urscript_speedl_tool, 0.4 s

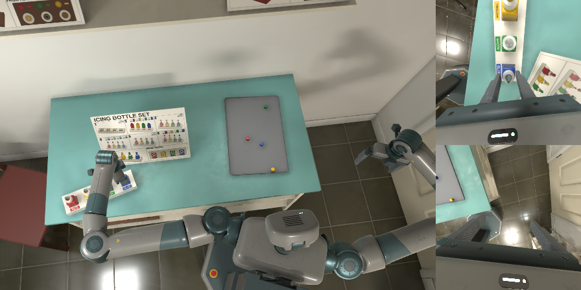R 671 1339 438, 0 100 0, 96 0 -27, 128. L -414 1557 443, 0 100 0, -55 0 84, 41. Base. Camera 1659, 2 93 36, 100 -2 0

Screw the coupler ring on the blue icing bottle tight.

speedl(in_tool([0.000, 0.000, 0.000, 0.00, 0.00, 0.00]), a=5) # right
rq_move(0) # right
speedl(in_tool([-0.002, 0.000, 0.000, 0.01, 0.00, -2.07]), a=5) # left
rq_move(173) # left
set_base([0.000, 0.000, 0.000])
